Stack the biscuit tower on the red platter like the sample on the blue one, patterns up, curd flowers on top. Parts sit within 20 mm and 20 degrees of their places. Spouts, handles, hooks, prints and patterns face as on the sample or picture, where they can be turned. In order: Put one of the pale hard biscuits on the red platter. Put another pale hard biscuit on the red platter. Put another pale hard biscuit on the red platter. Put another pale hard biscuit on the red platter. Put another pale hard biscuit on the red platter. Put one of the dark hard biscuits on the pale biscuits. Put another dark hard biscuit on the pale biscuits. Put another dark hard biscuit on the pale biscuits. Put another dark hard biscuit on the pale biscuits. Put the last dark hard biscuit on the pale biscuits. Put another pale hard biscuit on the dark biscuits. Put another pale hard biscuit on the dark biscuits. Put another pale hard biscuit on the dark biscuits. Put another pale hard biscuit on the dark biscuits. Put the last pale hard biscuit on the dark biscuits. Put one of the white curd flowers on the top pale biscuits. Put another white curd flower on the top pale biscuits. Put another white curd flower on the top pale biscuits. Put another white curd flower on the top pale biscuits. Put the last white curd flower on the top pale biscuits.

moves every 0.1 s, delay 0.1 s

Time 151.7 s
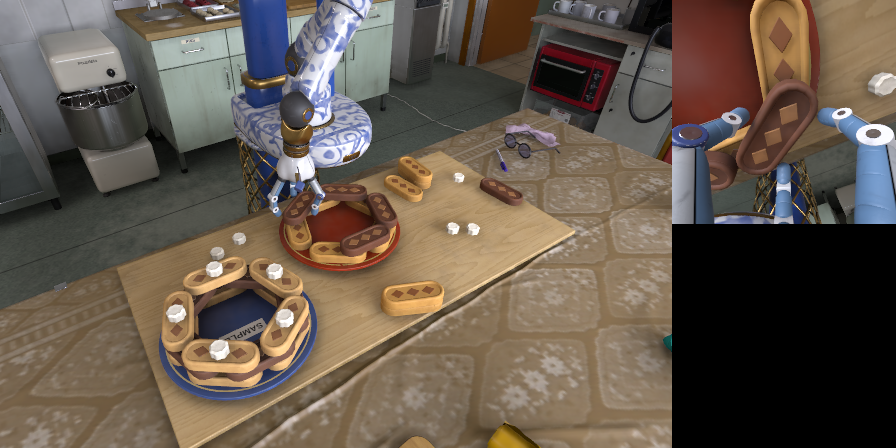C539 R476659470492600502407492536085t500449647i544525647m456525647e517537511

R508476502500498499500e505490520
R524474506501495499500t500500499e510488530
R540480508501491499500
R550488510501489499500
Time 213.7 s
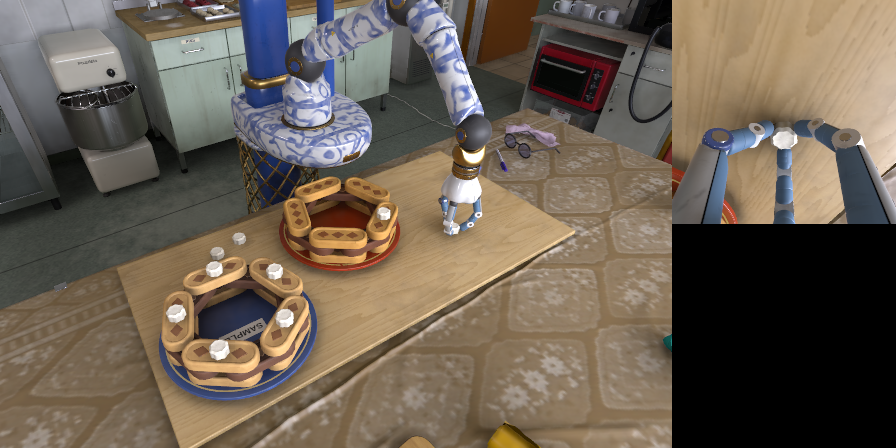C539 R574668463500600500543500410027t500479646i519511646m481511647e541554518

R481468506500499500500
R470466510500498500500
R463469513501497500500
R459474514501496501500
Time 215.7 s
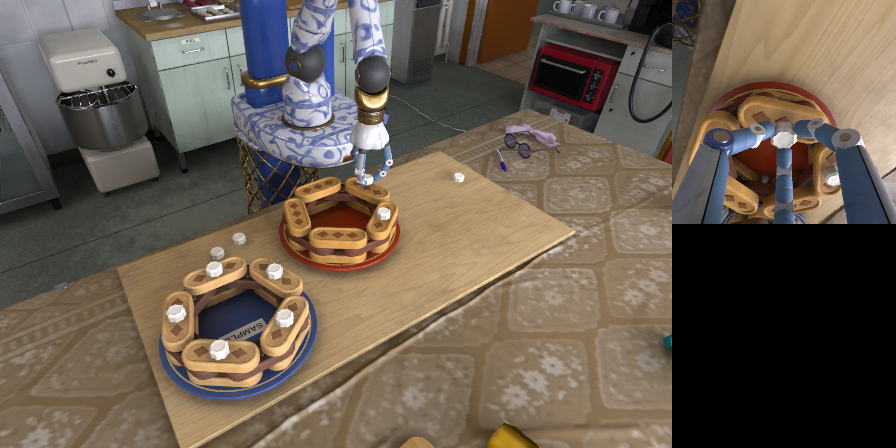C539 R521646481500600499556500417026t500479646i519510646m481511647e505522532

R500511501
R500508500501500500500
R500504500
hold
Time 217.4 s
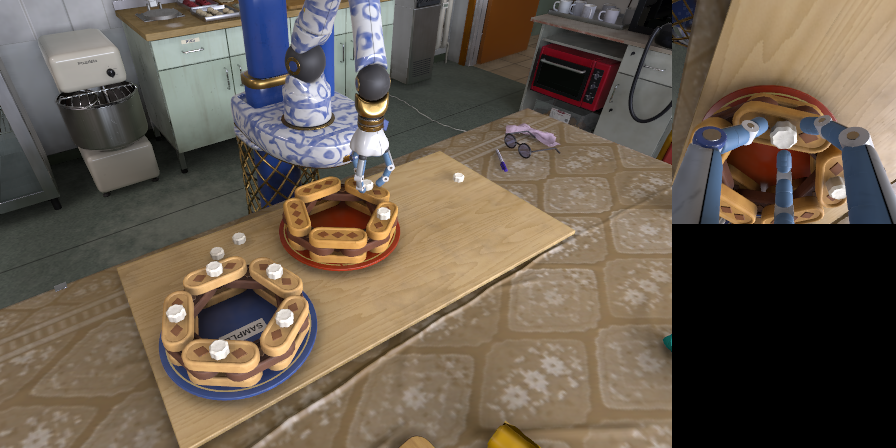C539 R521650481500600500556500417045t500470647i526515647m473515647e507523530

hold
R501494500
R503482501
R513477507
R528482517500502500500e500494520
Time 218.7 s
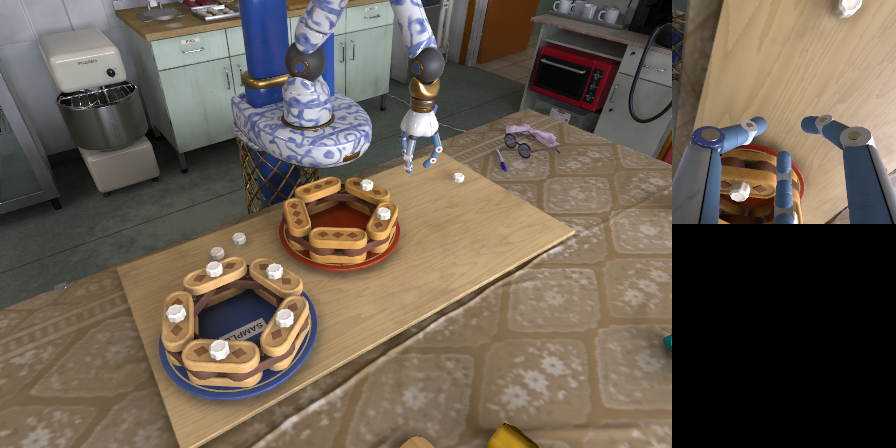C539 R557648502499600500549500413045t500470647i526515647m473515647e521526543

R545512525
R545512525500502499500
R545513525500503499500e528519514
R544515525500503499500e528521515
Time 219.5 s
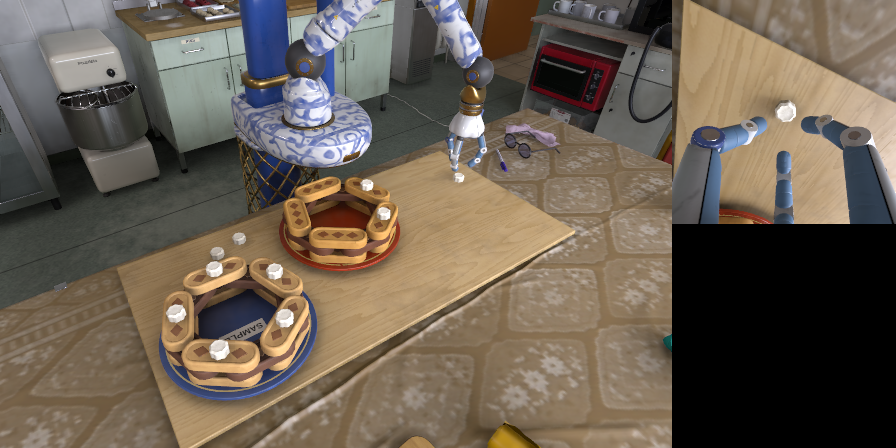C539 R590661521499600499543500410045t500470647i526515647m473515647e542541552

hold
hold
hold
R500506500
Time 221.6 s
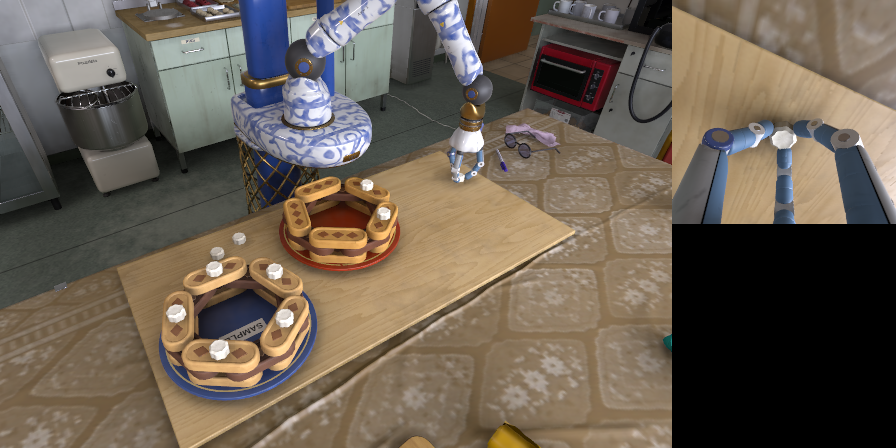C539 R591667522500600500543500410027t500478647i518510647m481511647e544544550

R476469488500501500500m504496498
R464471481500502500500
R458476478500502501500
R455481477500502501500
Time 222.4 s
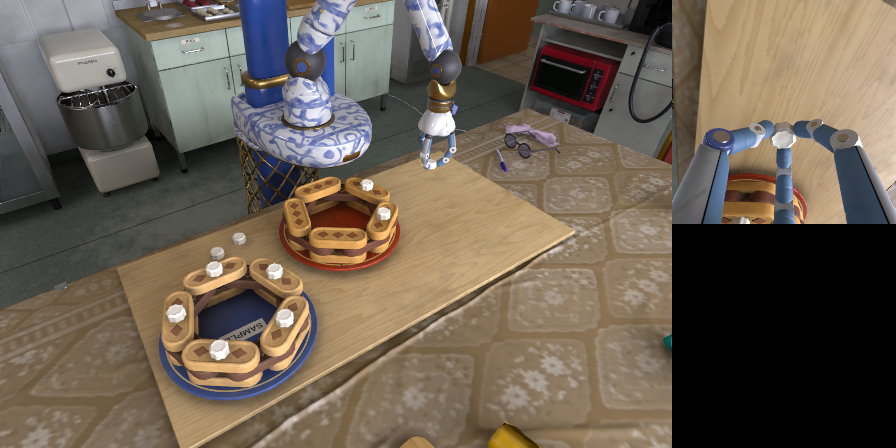C539 R561649506501600500538500407026t500479647i517510647m481511647e520525544

R451486478e473488496
R450486480500502501500e473489498
R450487481500503501500
R450487481500503501500
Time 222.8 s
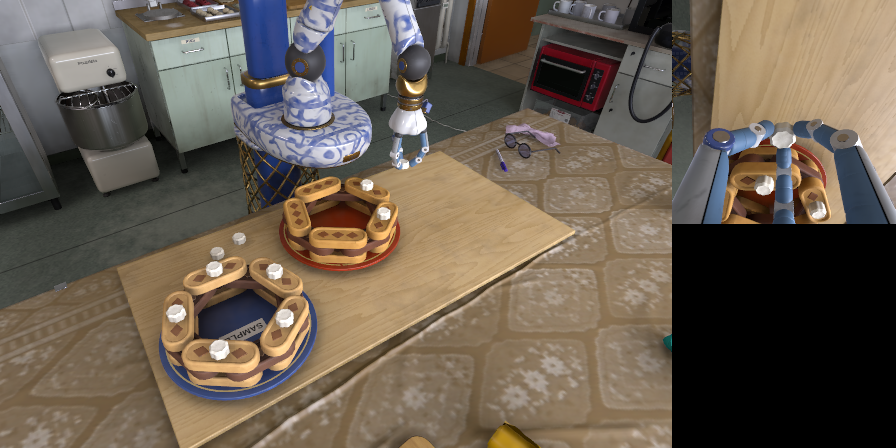C539 R540644497501600500535500406026t500479647i517510647m481511647e508520542

R449487482500503501500
R449487484
R449487486500502501500i498498499
R448488486500503501500
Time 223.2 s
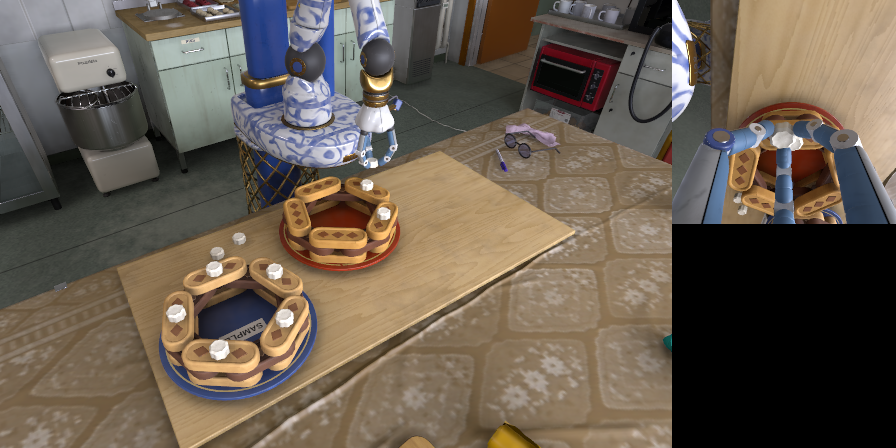C539 R519638489501600500531500405026t500479647i517510647m481511647e495517542

R447489487500503501500
R448497488500503501500
R451509489
R463520492500502502500
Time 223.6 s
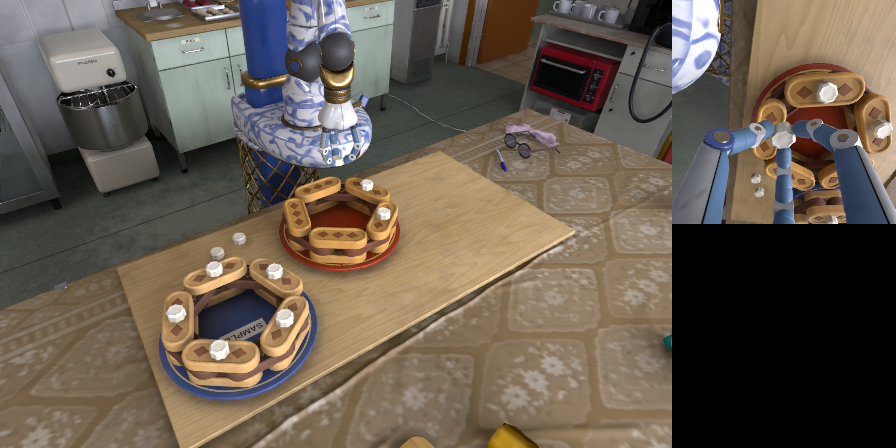C539 R498636484501600500527500404026t500479647i517510647m481510647e489516541

R481528496
R494525498
R499513499
hold
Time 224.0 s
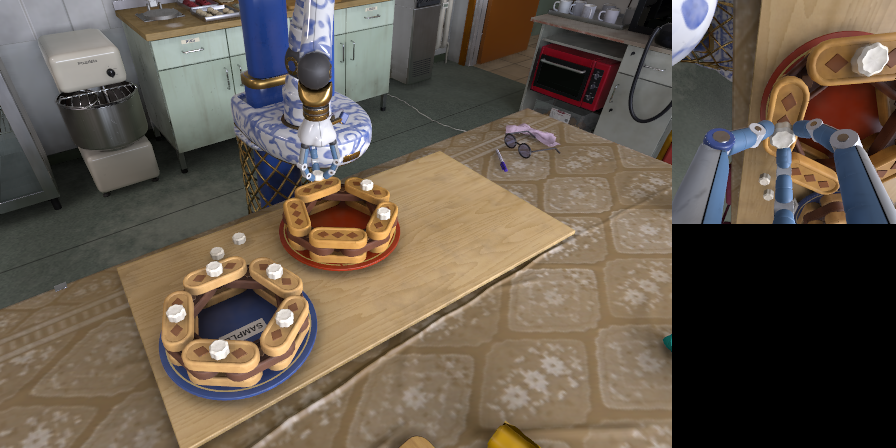C539 R490645482500600501526501403026t500479647i518510647m481510647e496519532

hold
hold
R501505499
R501509499
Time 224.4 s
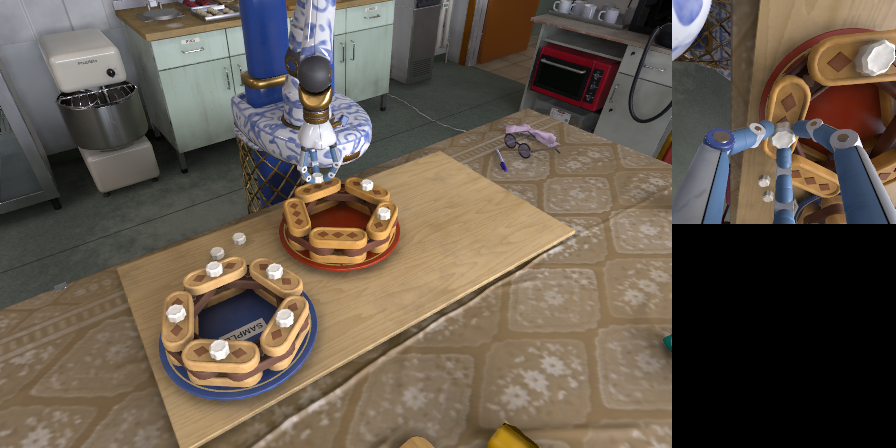C539 R490646482500600500526500403026t500479647i518510647m481510647e496519532

R501510499
R500507500499500499500
R500504500
hold
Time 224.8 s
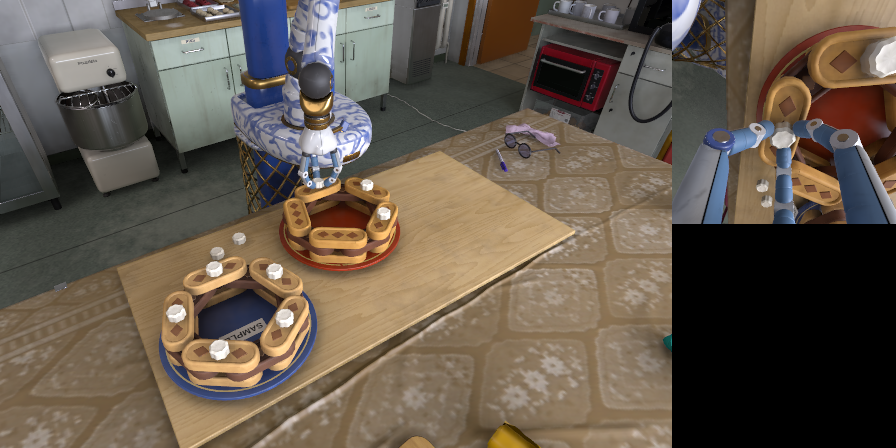C539 R490649482500600500526500403026t500479647i518510647m481510647e498521529

R500500500i497498498m503498499
hold
Rt500503499i498498499m502498499
Rt500501500i500499500m501499500
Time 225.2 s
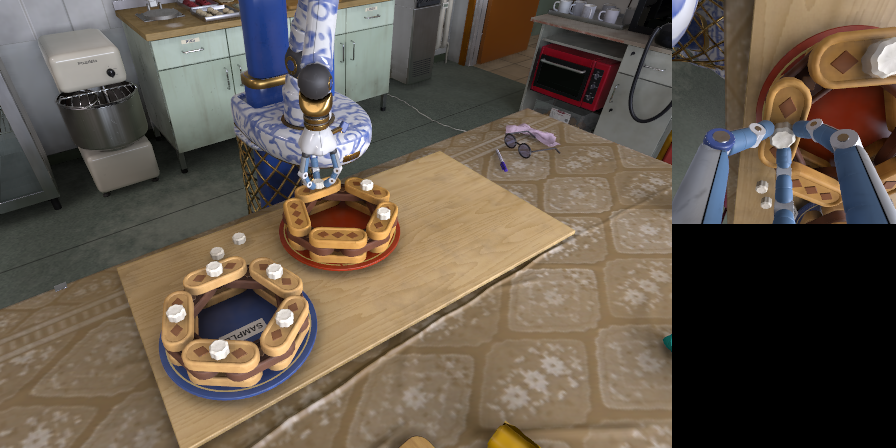C539 R491650482500600500526500403026t500479647i517510646m481511647e498521529

Rt500499500i501500501m499500500
Rt500498500i501501500m499501500
Rt500498500i502501500m498501500
Rt500497500i503502500m498501500
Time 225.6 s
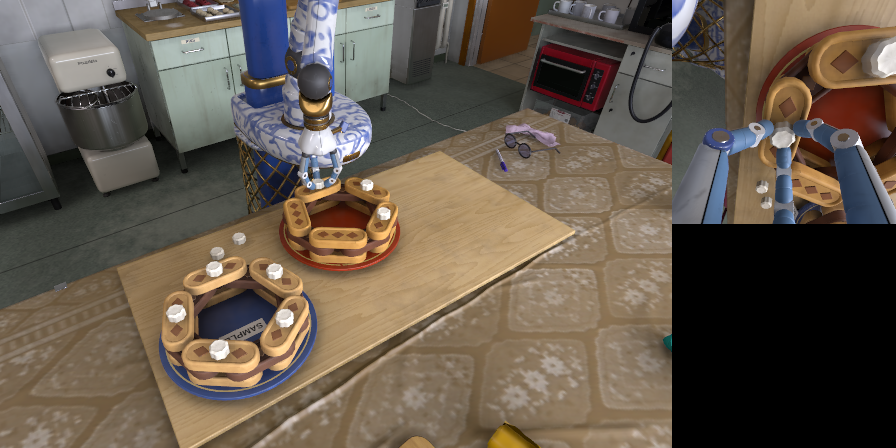C539 R491650482500600500526500403028t500477647i518510647m480511647e498521529

Rt500495500i506503500m495503500
Rt500493500i507504500m494503500
hold
Rm497502500
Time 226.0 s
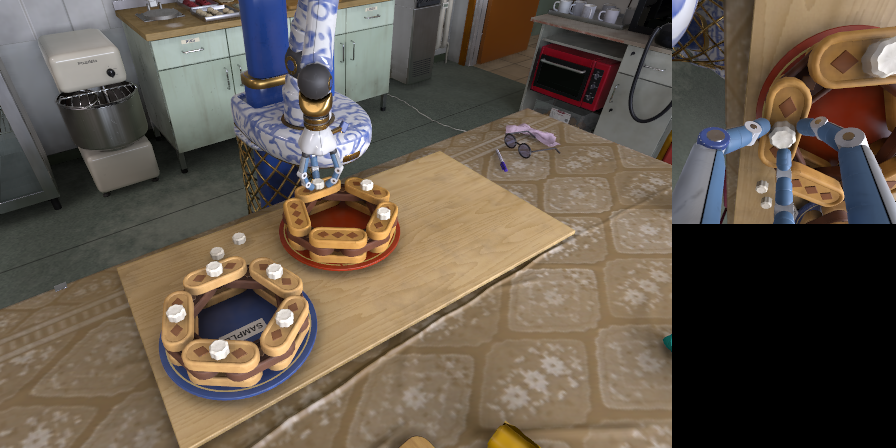C539 R491650482500600500526500403040t500471647i524513647m476514647e498521529

hold
hold
R499498500
R496489497500501500500
R490481494500503500500
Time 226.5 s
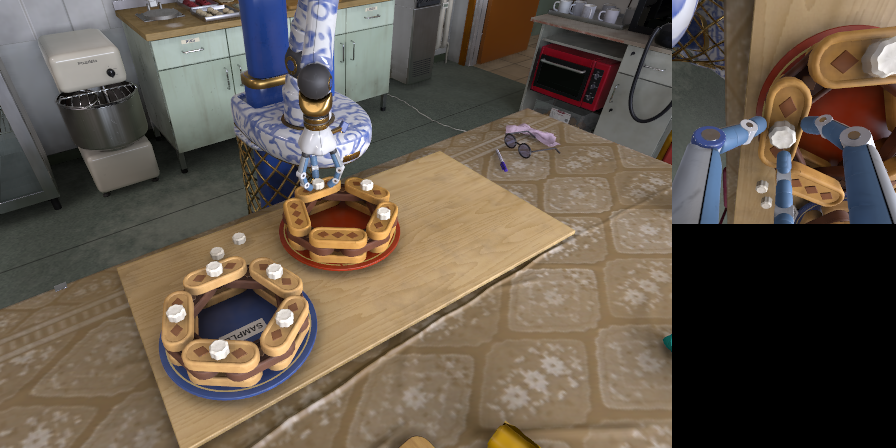C539 R490649482500600500526500403045t500469647i526515647m474515647e497520530

R476483486501508500500e496499501
R462490478501512500500e501505485
R455498473500514501500
R454503473500514501500
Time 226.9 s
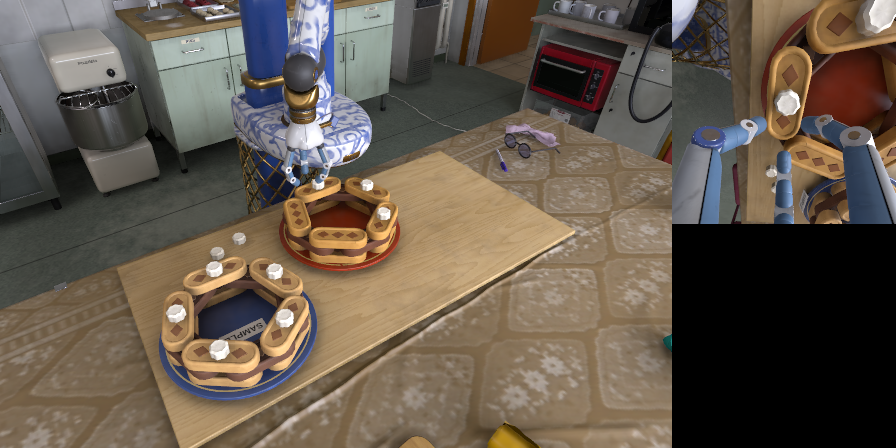C539 R479643475501600500513500401045t500469647i526515647m474515647e495521526

R454506473500514501500
R454507473500514500500
R454508473499514500500
R456512474499514501500
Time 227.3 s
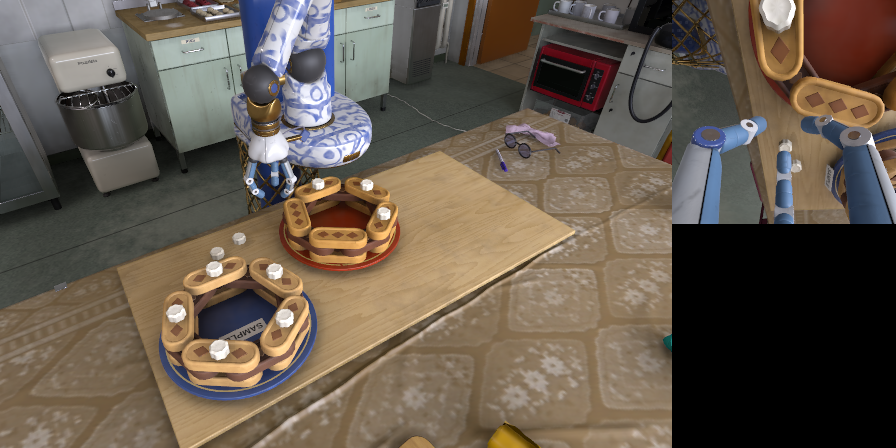C539 R460645463501600501493501400045t500469647i526515647m474515647e493529510

R460521477499513501500
R467528480499510501500
R479531488499506501500
R492530495
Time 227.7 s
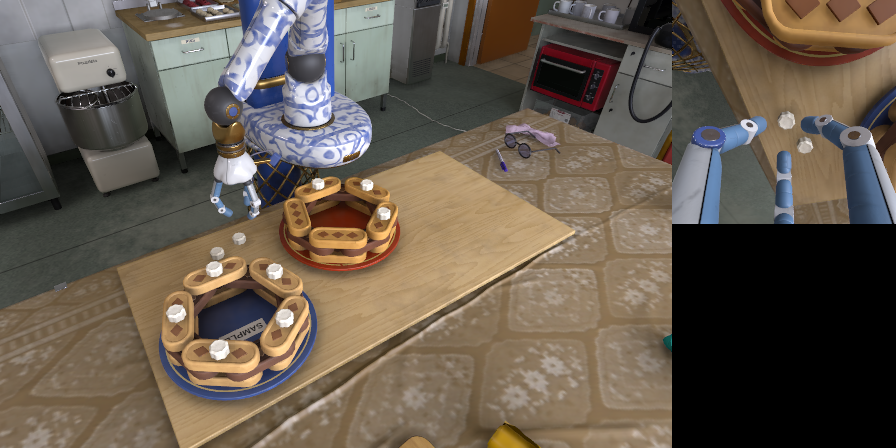C539 R444655454500600501476501403045t500469647i526515647m474515647e486539495

R499519499499501500500e499511489
Re502504496
hold
hold
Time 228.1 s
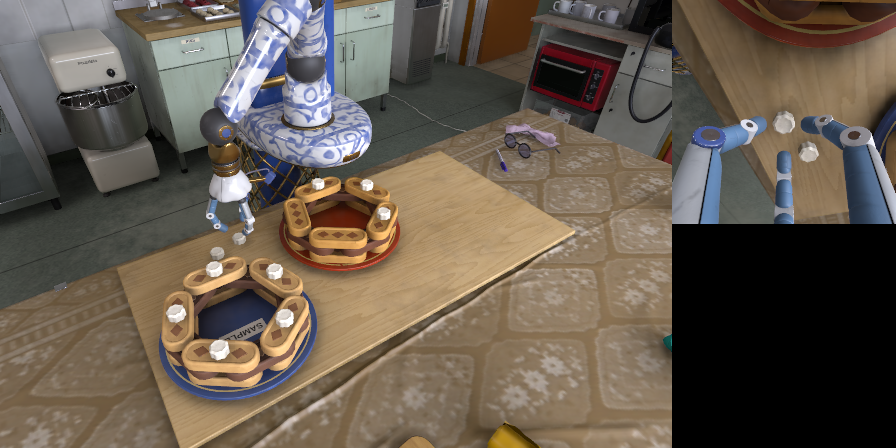C539 R443662453500600500475500403045t500469647i526515647m474515647e486542492

R501506500
R501512499
R500516499
R500516500
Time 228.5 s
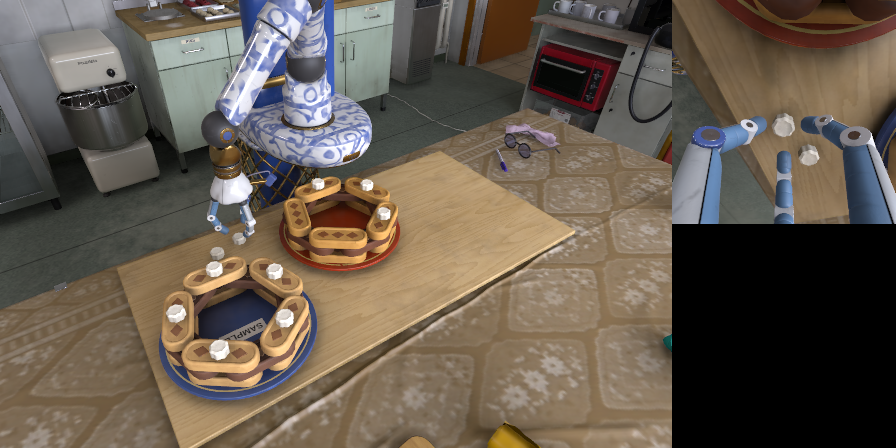C539 R443665453500600500475500403045t500469647i526515647m474515647e485545490

R500513500
R500509500
hold
hold
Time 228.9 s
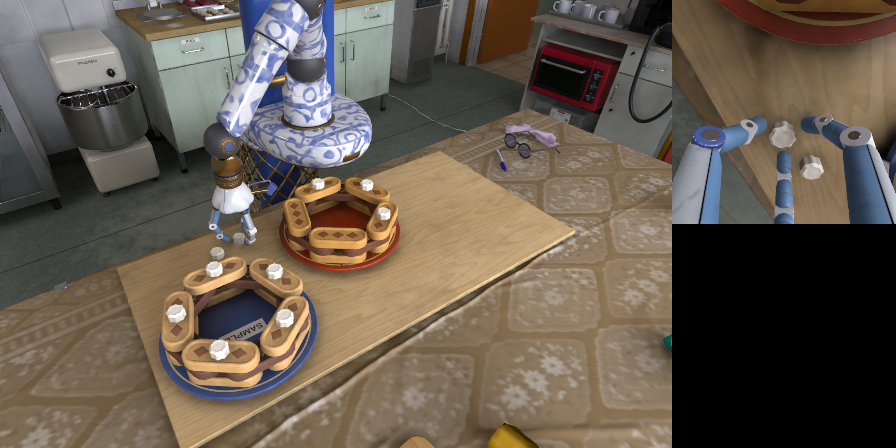C539 R443670453500600500475500403045t500469647i526515647m474515647e484547489

hold
Rt500507500i495498500m506497500
Rt500512500i490495500m511494500
Rt500507499i494497500m506497499
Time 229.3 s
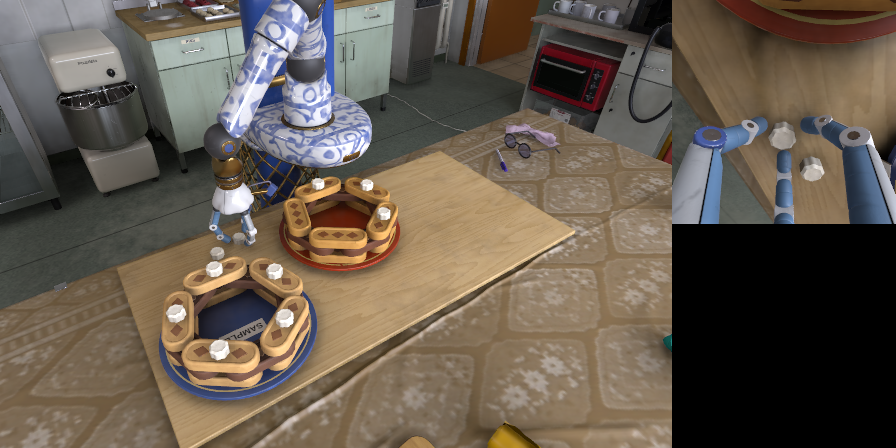C539 R443670453500600500475500403036t500475647i523513647m477513647e484547489

Rt500504499i495497499m505497498
Rt500502498m503497497
Rt500505499i496498499m505496499
R502494500m504496499
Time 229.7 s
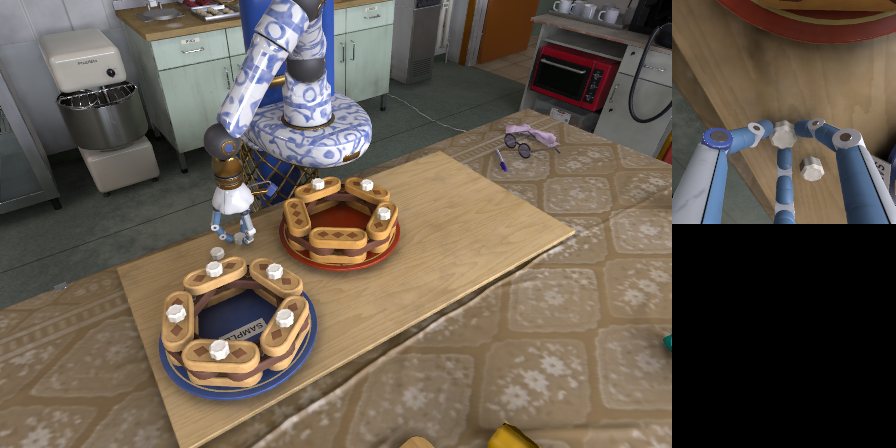C539 R443670453500600500475500403028t500478646i519511646m481512646e484547489

R504483500
R511472501i497498499
R523464501500499500500
R533461501
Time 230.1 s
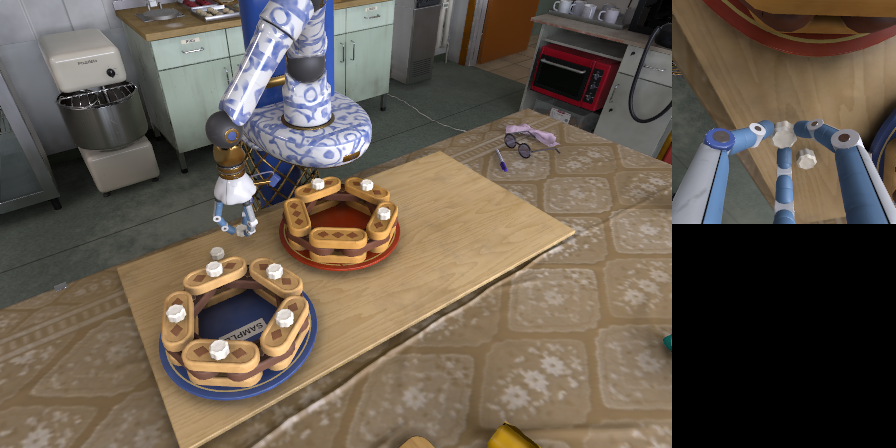C539 R450657453500600499476499403027t500479647i518511646m481511647e489540495

R538461501501498501500
R540463501
R542464501500499500500
R543470501500499499500
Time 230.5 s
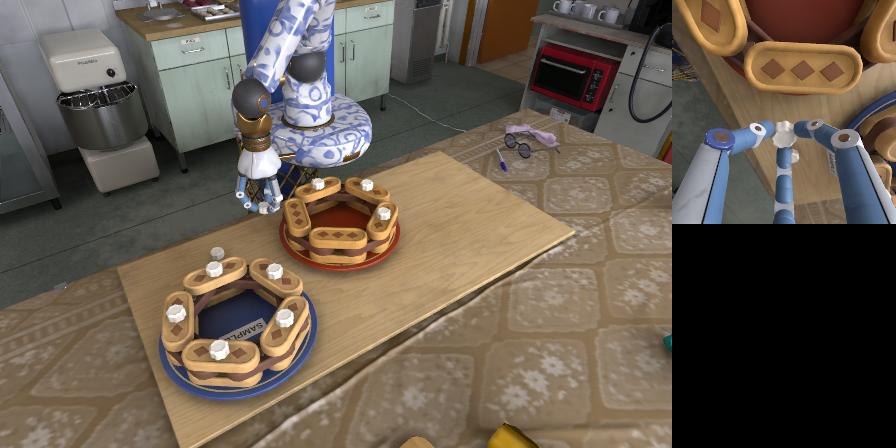C539 R467642454500600499477499403026t500479647i518511646m481511647e498531509

R544482501e518492522
R536499500501499500500
R520518500
R506522500
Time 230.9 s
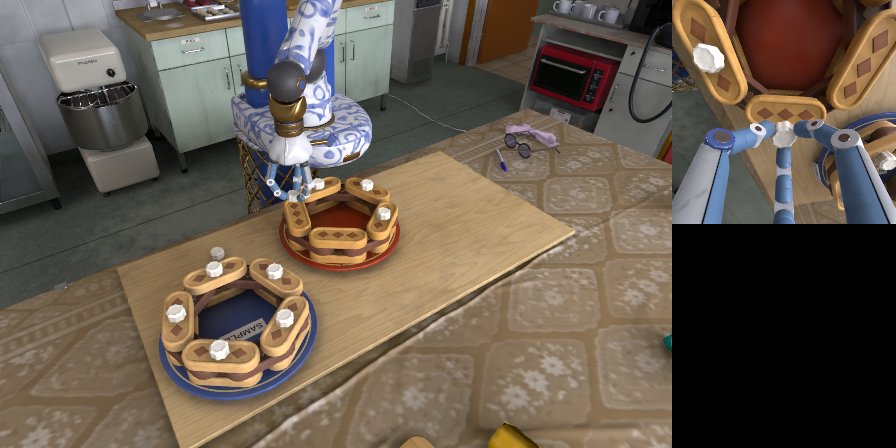C539 R479644454499600500478500402026t500479647i518511646m481511647e505530514

R500513500
Ri497497499m504499499
hold
hold
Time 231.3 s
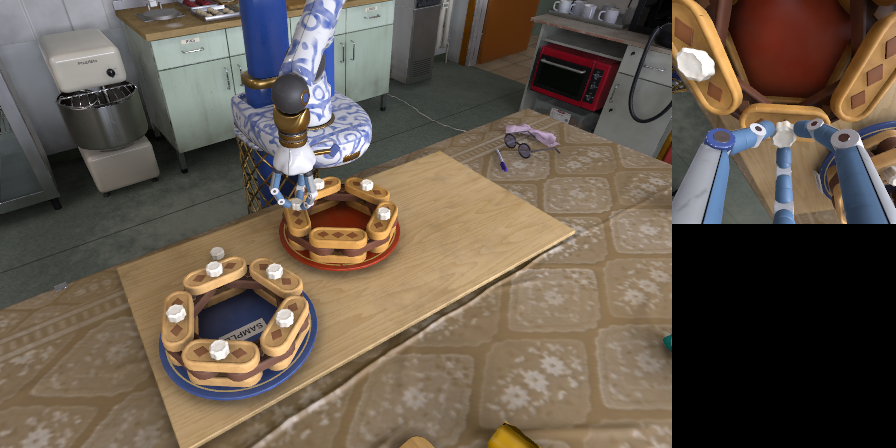C539 R479645454500600500478500402026t500479647i518510647m481511647e505531512

R500505500
R501510500
R501511499
R501508500
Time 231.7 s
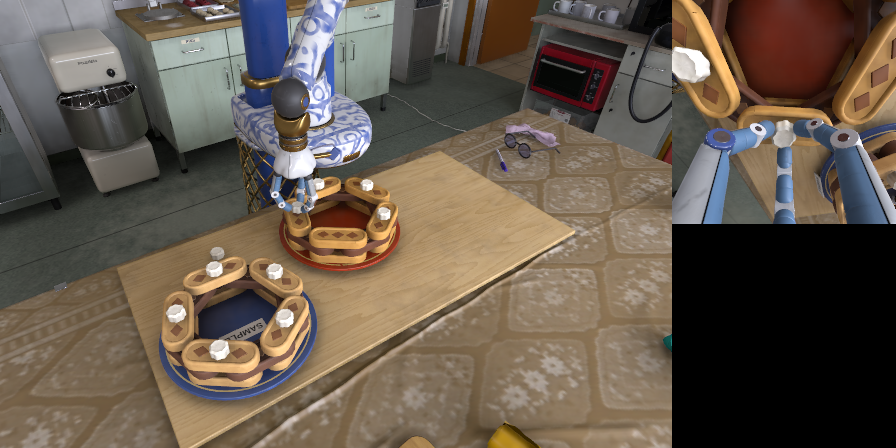C539 R480649454500600500478500402026t500479647i518510647m482511647e505532510

R500504500
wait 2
Rt500501499i498499499m502499499
Rt500501500i500501500m501500500
Rt500499500i501501500m499501500
Rt500498500i502501500m498501500
Rt500497500i502501500m498501500
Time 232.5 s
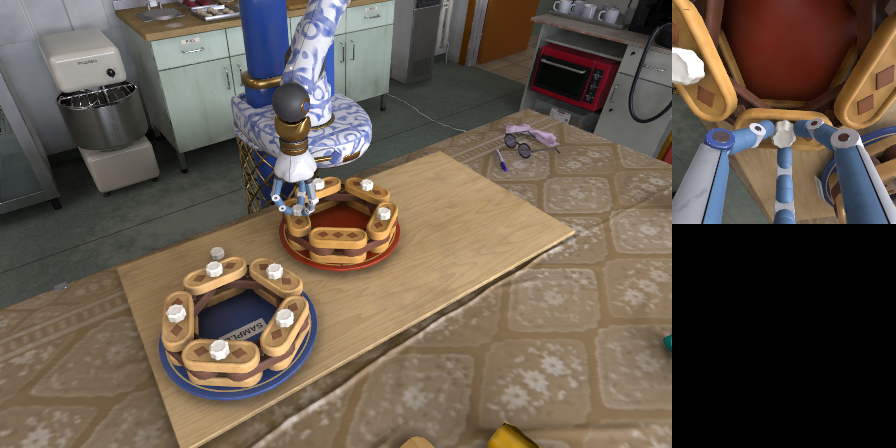C539 R480650454500600500478500402030t500477647i519511646m480512647e505533509

Rt500497500i503501500m497501500
Rt500492500i507504500m493504500
Rm494503500
hold
Ri502502500
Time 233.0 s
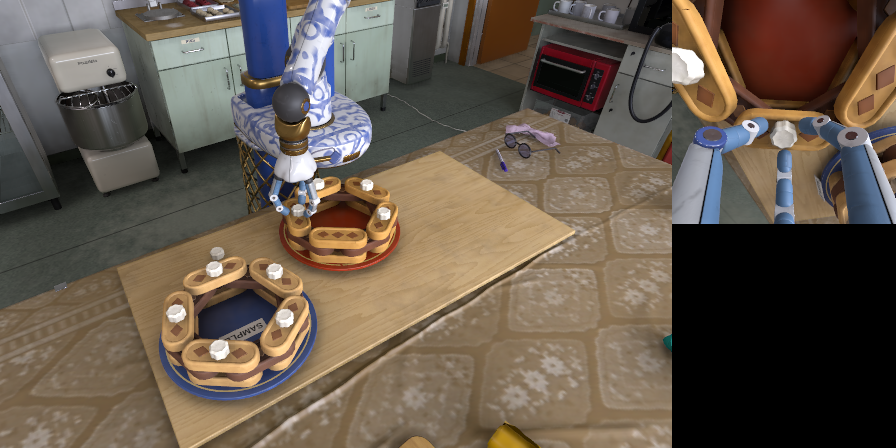C539 R480650454500600500478500402044t500470647i526514647m474515647e505533509

hold
hold
R499493500
R496481499
R484478495500503500500
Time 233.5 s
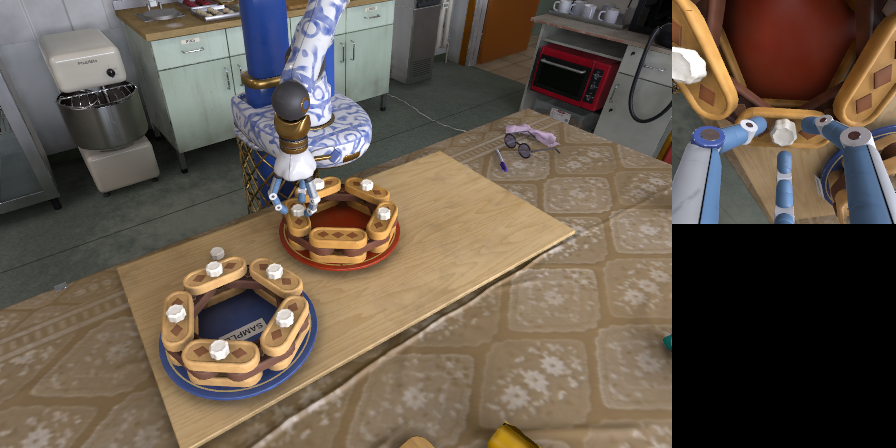C539 R479646454500600500478500402045t500469647i526515647m474516647e505531511

R466488490500508500500
R452502486500512500500
R448512485500512500500
R449516485500512500500e482522467
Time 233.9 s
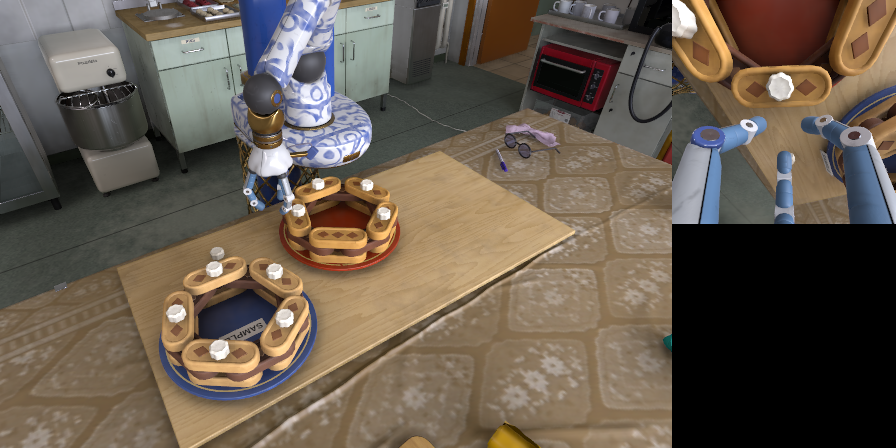C539 R462645449500600500465500406045t500469647i526515647m474516647e498535503

R450519485500512500500e480524467
R451520486499512500500e477525469
R451522486499511501500e474527472
R459523488499509501500e475526476
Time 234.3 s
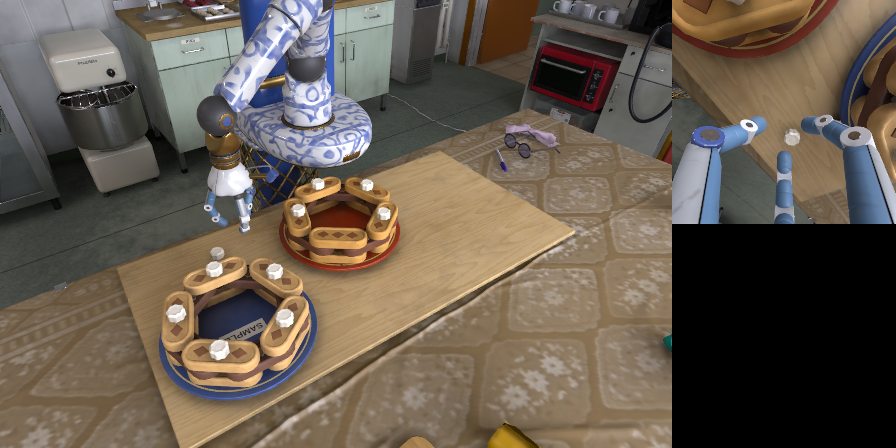C539 R439655442500600501448501415045t500469647i526515647m474516647e489546490

R471524492499507501500
R483519495499504500500
R494510498499502500500
R499502500
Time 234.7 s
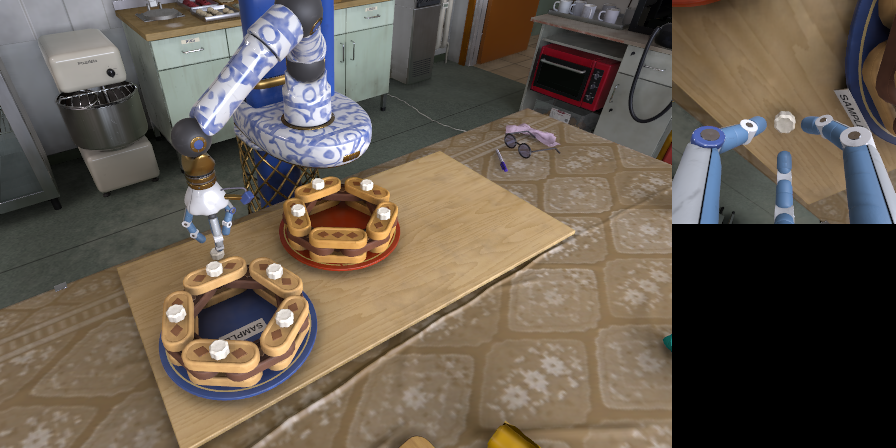C539 R433662440501600500443501418045t500469647i526515647m474516647e482553484

hold
hold
R500506499
R501512499
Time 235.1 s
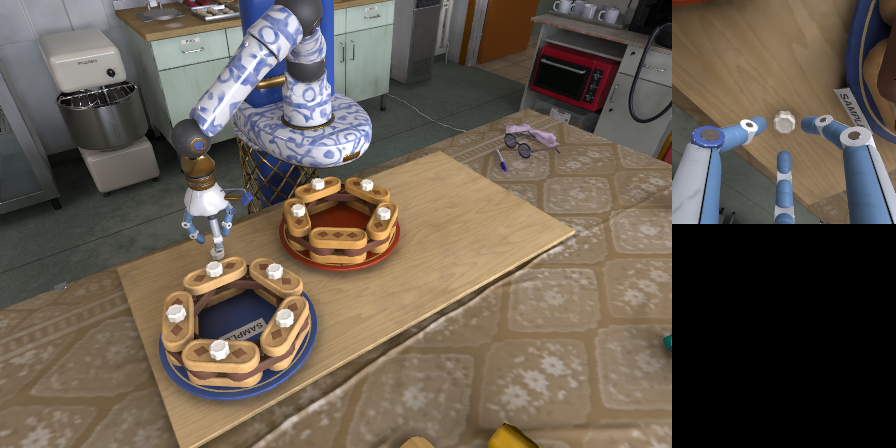C539 R433662440500600500443500418045t500469647i526515647m474516647e482553484

R501516499
R501516499
R500513500
R500509500
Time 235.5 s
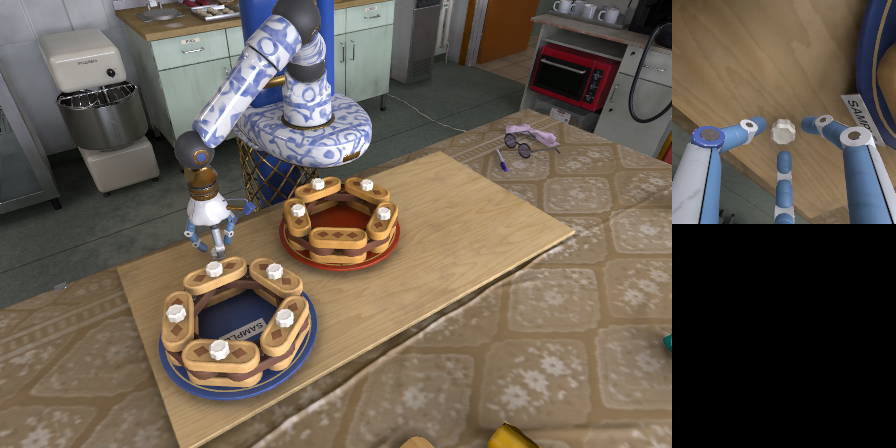C539 R433669439500600500443500418045t500469647i526515647m474516647e481556482

hold
R500501500
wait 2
Rt500503500i498499500m503498500
Rt500509500i493496500m508495500
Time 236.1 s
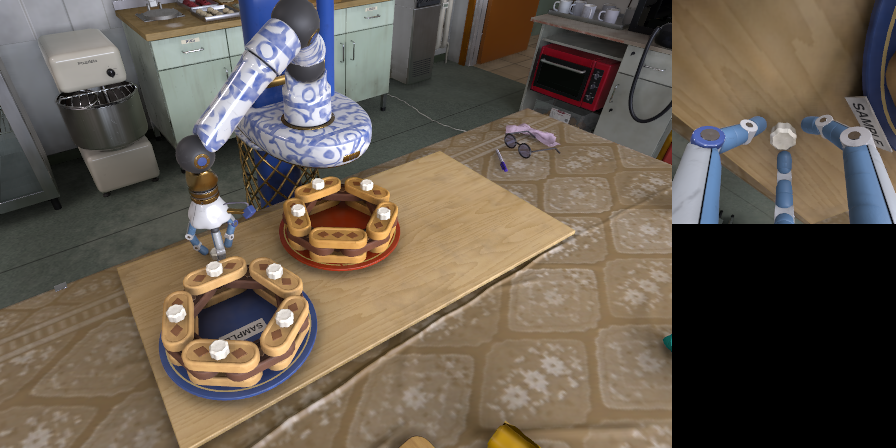C539 R433670439500600500443500418045t500470647i526515647m474516647e481557481

Rt500512500i490494500m511493500
Rt500503499i496498499m504497498
Rt500503499i496497499m505497498
hold
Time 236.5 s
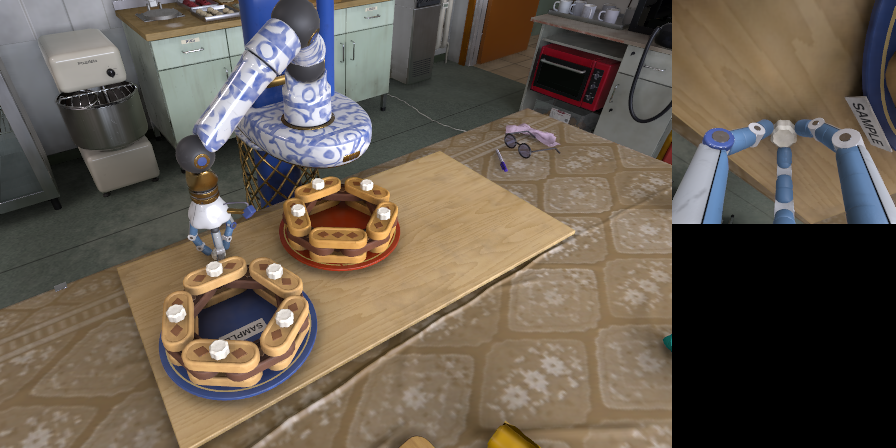C539 R433670439500600500443500418030t500477646i520511646m481511646e481557481

R500498500t500505499i496498499m504497499
R500489500
R502477500
R510466500500501500500
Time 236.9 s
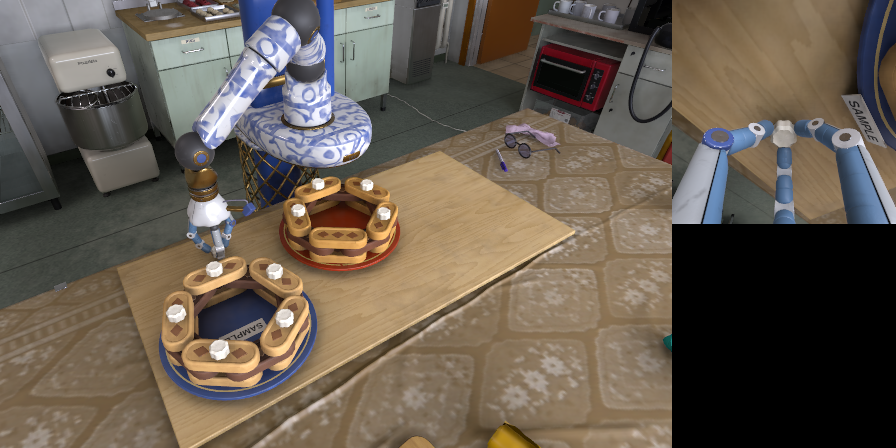C539 R433665439500600500443500418028t500478647i519511646m481511647e482554483

R521461498500502500500
R533464497501503500500e529481517
R542470496501504500500
R548477496501505500500
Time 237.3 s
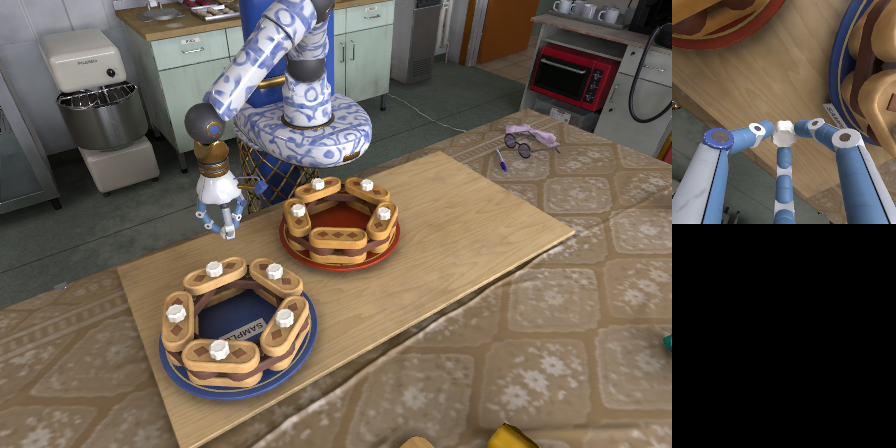C539 R448649438500600500439500421027t500479646i519511646m481511647e492546490

R550482496500505500500
R550485496500505500500
R551485495500505500500
R551485495500505500500
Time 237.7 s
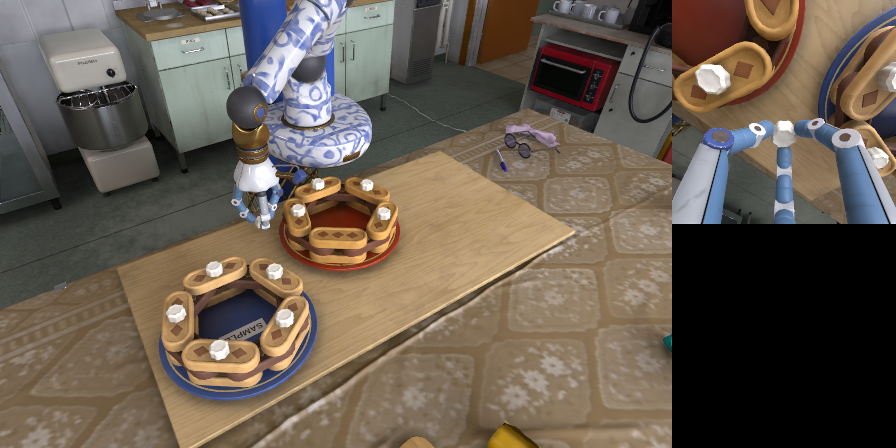C539 R470643437500600499434499425027t500479646i519511646m481511647e504541498

R551486496500505500500i496497499
R551487496500505499500e525500514
R552489495501505499500
R551496495501505500500
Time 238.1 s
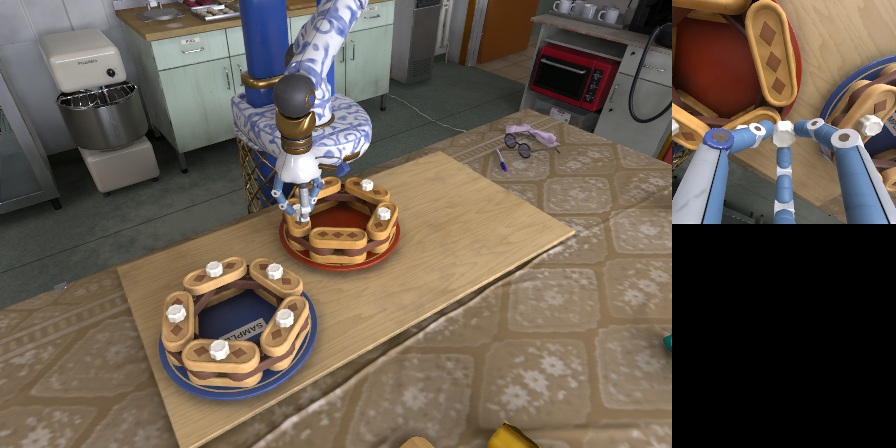C539 R489638436500600500429500430026t500479646i518510647m481511647e515541504

R547505496500505500500
R531516497
R514523499
R504518499
